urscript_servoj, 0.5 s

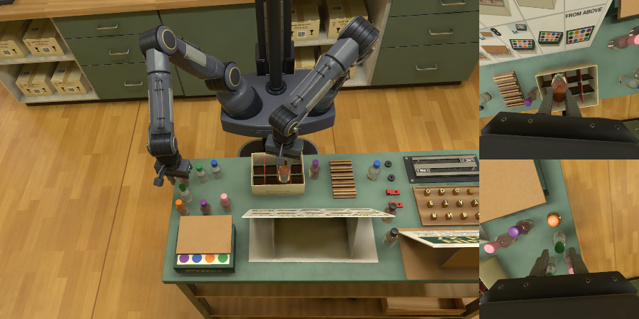R joints 22 23 12 95 -28 61 13, 460 -345 131, 0 0 -100, -19 -98 0, 40. L joints -22 33 14 93 -26 68 32, 431 16 182, 0 0 -100, -27 -96 0, 22. Torso joints 502. Base. Camera 1120 -7 1255, -55 -10 -83, -2 99 -10
servoj([0.3850, 0.4072, 0.2073, 1.6592, -0.4933, 1.0607, 0.2339]) # right
rq_move(161) # right
servoj([-0.3878, 0.5840, 0.2469, 1.6298, -0.4563, 1.1871, 0.5646]) # left
rq_move(204) # left
set_torso([0.502])
set_base([0.000, 0.000, 0.0000])

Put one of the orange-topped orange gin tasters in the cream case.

servoj([-0.3920, 0.6087, 0.2344, 1.6523, -0.4742, 1.1519, 0.5823]) # left
rq_move(255) # left
set_base([0.000, 0.000, -0.0001])
